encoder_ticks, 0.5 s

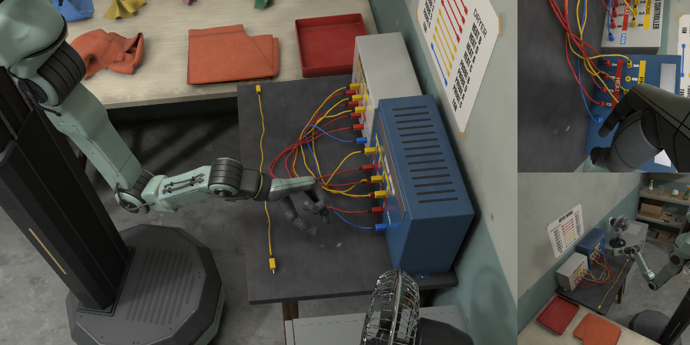R joints 13 9 122 19 -74 -81, 660 -84 99, 63 -46 -63, 58 81 -1, 8, tips 20 37 148, 21 76 150, 8 52 89, -13 48 79. Torso joints 592. Base. Camera 713 -761 1222, -16 58 -80, 98 17 -7
2197,2153,3439,2267,1202,1125,8,20,37,148,21,76,150,8,52,89,-13,48,79,592,0,0,2048

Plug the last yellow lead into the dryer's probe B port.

2170,2027,3523,2020,1265,1340,8,20,37,148,21,76,150,8,52,89,-13,48,79,592,0,0,2048
